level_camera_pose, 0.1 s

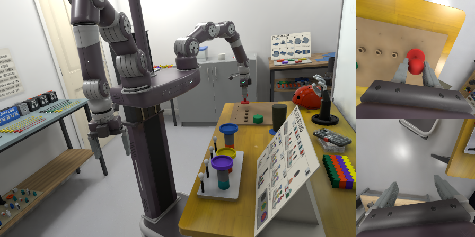R -273 382 721, -1 100 -1, 100 1 1, 94. L 387 528 1594, 2 100 1, 31 -2 95, 38. Base. Camera 1364, -5 37 93, 99 13 0
R432595430499600499600501501094 L597632649502600501531498595038 B500500500

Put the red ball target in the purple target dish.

R432595430500600499600500501094 L592629636501600500531499595028
